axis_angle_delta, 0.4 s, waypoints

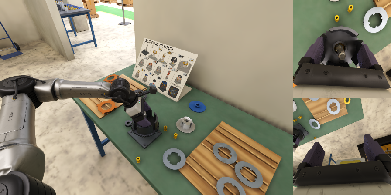R 533 0 436, 0 0 -100, 0 -100 0, 94. L 421 441 134, 48 -29 -83, -52 -85 -1, 81. Base. Camera 203 72 613, 39 65 -65, 86 -52 0

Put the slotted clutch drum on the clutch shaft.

right position: 0.1 0.1 0.0
left position: -0.4 -0.7 -0.7; rotation: 0.95 -0.31 0.01 6.7; gripper: 9.4
base: 0.0 0.0 0.0
